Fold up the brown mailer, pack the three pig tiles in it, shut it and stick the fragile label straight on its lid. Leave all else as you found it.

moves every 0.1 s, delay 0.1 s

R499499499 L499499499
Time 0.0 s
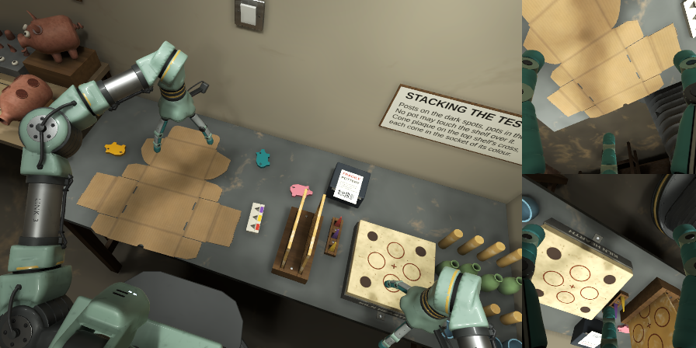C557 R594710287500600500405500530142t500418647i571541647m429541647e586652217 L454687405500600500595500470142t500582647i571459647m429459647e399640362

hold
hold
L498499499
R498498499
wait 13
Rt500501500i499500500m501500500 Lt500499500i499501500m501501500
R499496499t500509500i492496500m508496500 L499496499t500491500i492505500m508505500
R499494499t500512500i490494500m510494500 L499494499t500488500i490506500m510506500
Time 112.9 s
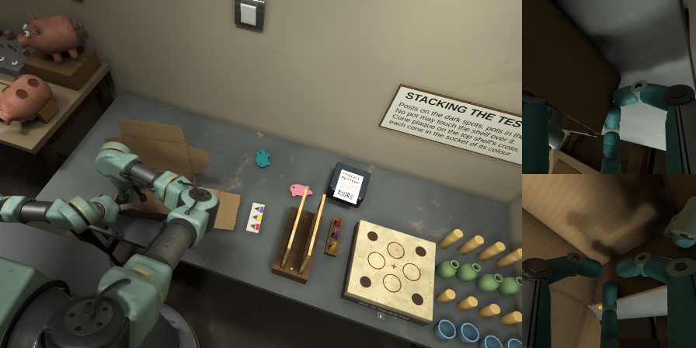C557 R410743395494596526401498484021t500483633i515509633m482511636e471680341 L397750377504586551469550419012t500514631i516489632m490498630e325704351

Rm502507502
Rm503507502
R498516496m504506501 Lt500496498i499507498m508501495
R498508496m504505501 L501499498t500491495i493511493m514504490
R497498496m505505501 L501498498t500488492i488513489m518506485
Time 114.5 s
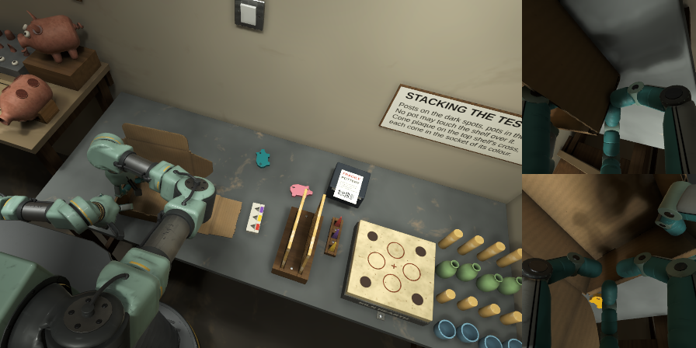C557 R409738394498598521401502483018t500483633i515509633m485509633e469675344 L398750377504586552467550420007t500510631i514492630m491499631e325704350

R502506502 Lt500494496i491504495m512502492
R502509502 Lt500495496m511502492
R501510500 Li491503495
R501510499
R501511498 L500500499
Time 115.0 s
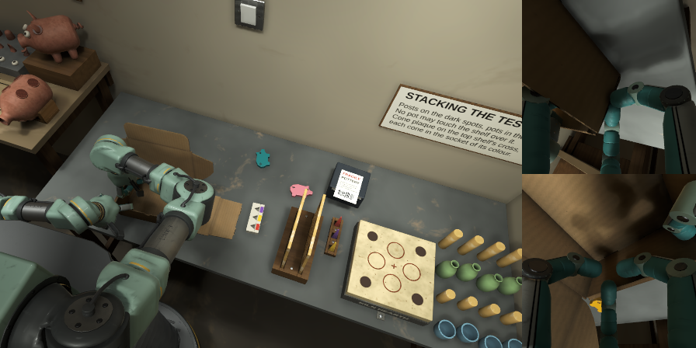C557 R409741395498598521401502483018t500483633i515509633m485507631e468677343 L398750377504586551467550420007t500510630i514492630m491499631e325704350

R502513497 Lt500494495i489504493m513503490
R502516497m499503503 L500501499t500493495i487505492m514504489
R502518497m498504505 Lm515504488
R502519497m497506507 L500502499
R501519497m496507508 Lt500493495
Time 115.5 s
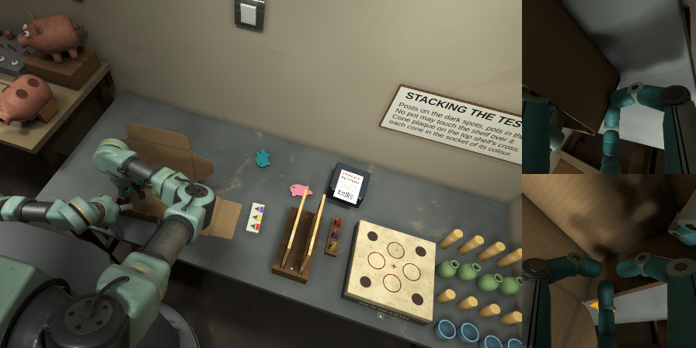C557 R410743396496597524401500483016t500483633i515509633m487503627e469679342 L398750377504585552467550420007t500510630i514491630m491499631e325704351

R501519497m495509509
Rm495510510
Rm494511511
Rm493512512
Rm493513512 L501501499
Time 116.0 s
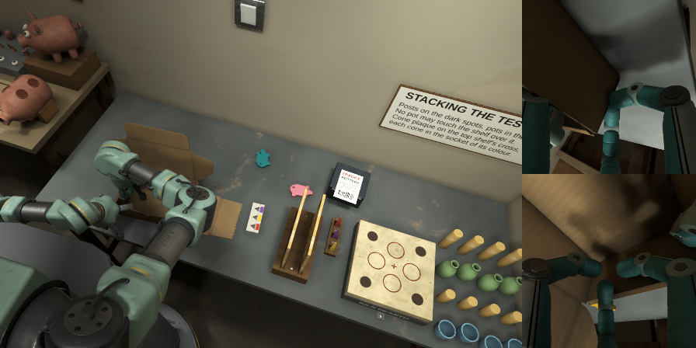C557 R410743396495597525401500483016t500483633i515509633m487503629e470679341 L397750377504586551468550420007t500510630i514491631m492499631e325704351

Rm492514512
R501516496m492515511
R502504496m492516511 L501500499
R505490494t500496500i503502500m489519510 L501499499t500494497i486505491
R515479488t500487501i510506500m481523506 L501498499
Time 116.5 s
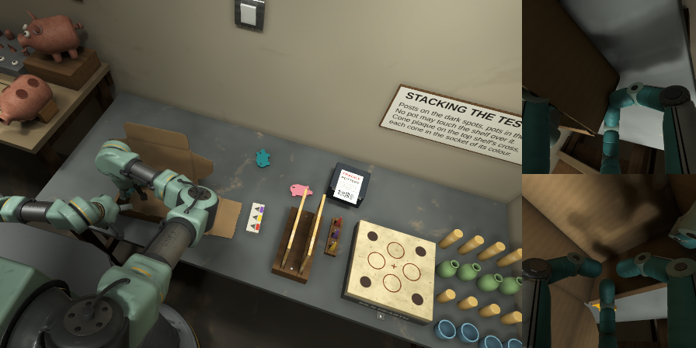C557 R411743395496597524401500483019t500483633i515509633m484508636e470679341 L398750377505586551468550419007t500510630i514491631m491499630e325704351

R526470481t500487501i511506500m481519500 L499497499
R536471475m487508496 L489497499
R537477475t500497500m501493494 L477497500t500496497i488504492m514503490
R525486482t500499499m507488494 L470497501t500498498i490503494m511501492
R511493491t500500499 L468497502e470487503
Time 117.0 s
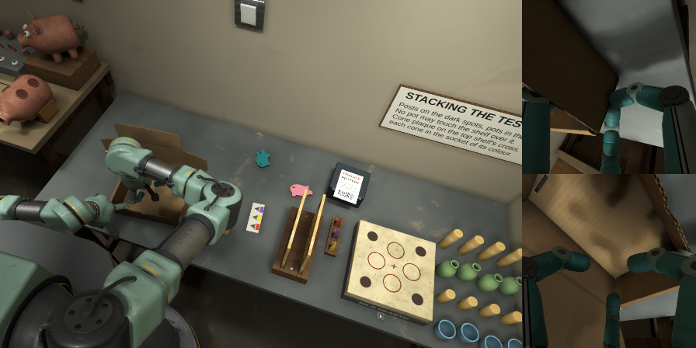C557 R425732387498598522401501483049t500470633i526515633m470521635e487671338 L391750377504586551467550420007t500509631i514491631m491499631e319703350

L470498503e472487504
Rm502498499 L474498503i490502494e476488503
L484498502
L493498499
Lt500498499m512501492
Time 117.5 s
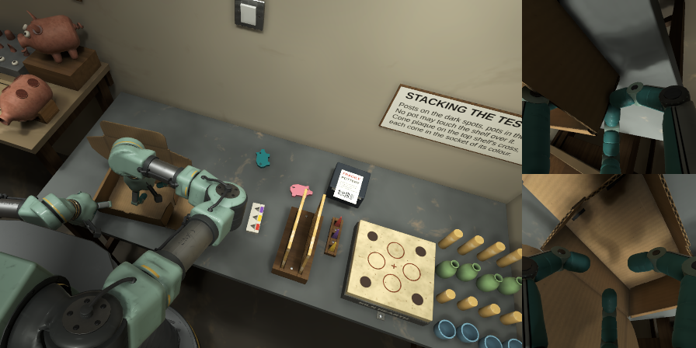C557 R425732386498598521401502483045t500469633i526515633m474516633e487671338 L381749378505586552467550420007t500510630i514491631m491499631e309699350

hold
hold
R516500494498504503500 L500501500i492502495m509502494
R532501487495509506500 L500503500t500499500i497501499m503500498
R548502481493514508500 Lt500501500i501500500m499500500
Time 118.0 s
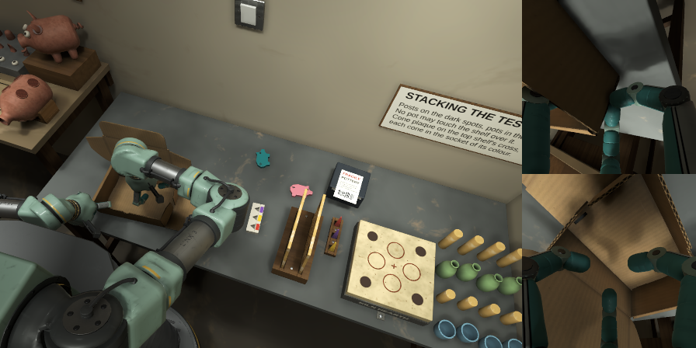C557 R428732385497598520401500486045t500470633i526515633m474516633e488671338 L381750378505586551467550420007t500510630i514491631m491499631e309699350

R553502479492516510500 L501501498t500502500i502499500m498499500
R556503478491517510500 L501500498500500501500t500504500i503498500m497498500
R556504478491516510500 L500498498499499500500t500505500i504498500m496497500
R554508481492515509500 L500489499493498498500t500514502i513494501m487490501
R552515484493513508500 L501479500487495495500t500516502i517492506m485489502
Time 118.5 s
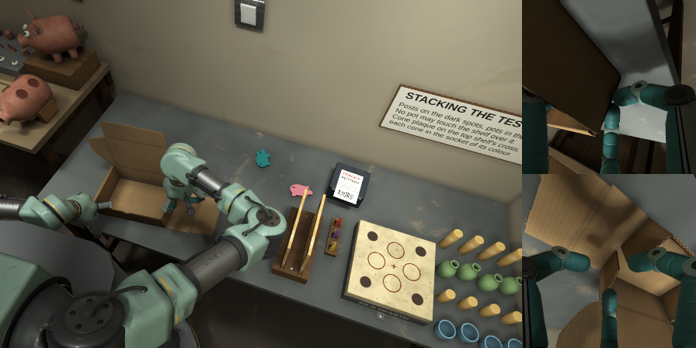C557 R455734376485599507402484514045t500470633i526515633m474516633e511669319 L381749378505587549468548418020t500517631i519488631m486495631e309698350

R548527489495508505500 L501471501482494493500t500513502i510495504m488490502
R543537493498504502500 L501470500480494493500t500507500i502499500
R531541497 L501469501480495492500t500503500i496502497
R518539499 L502470502480498493500t500501500i497502498
R506531500 L505476502484504495500m499499500
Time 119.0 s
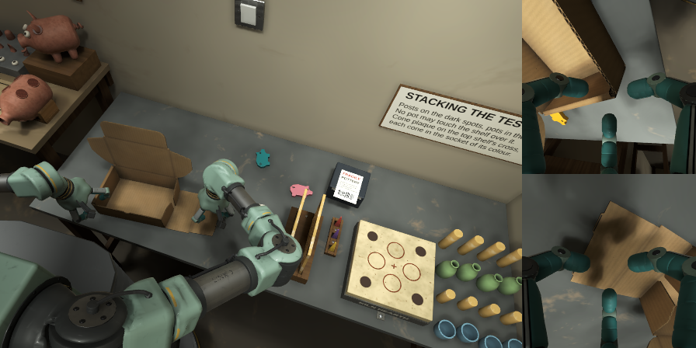C557 R472748373480598504405480523045t500470633i526515633m474516633e515674310 L382738378512596525480527406044t500530632i527484633m475486633e306691357

R500523500 L508484503489511498500
R499512499 L511493504494517502500
R499505499 L514498504498520504500
R499500499 L516500505500521505500
L517501504500522504500
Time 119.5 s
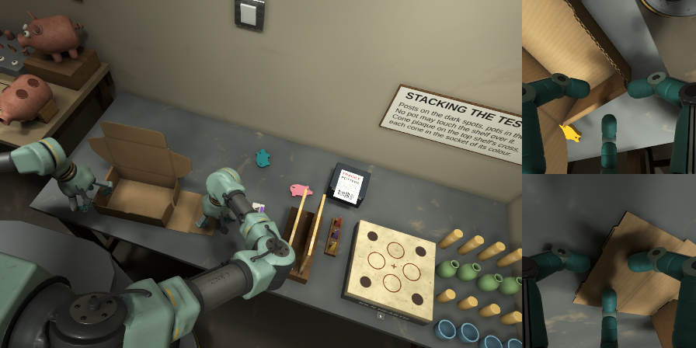C557 R473757374481598505405480522045t500470633i526515633m474516633e512679309 L387733379515598509460514410044t500530633i526485633m474485633e308685364

L516501505499522504500
L515501505500522504500
L516501505500522505500
L516501505500522505500
L516501504500521505500
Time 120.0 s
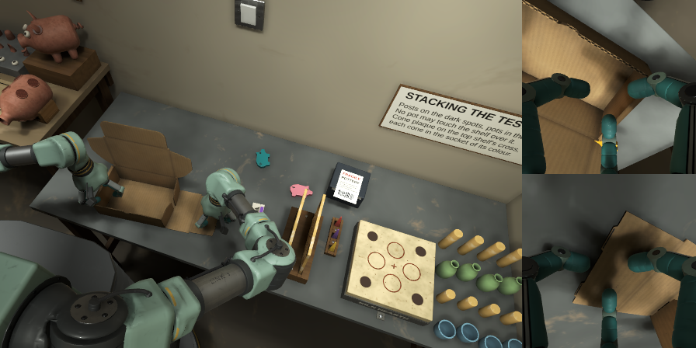C557 R473757374481598505405480522045t500470633i526515633m474516633e512679309 L395734382509600503427509432044t500530633i526485633m474485633e321684369

L516501504500521504500
L515502504499521504500
L514503504499522504500e525502502
L513505504500521505500e524504500
L512511503500519504500
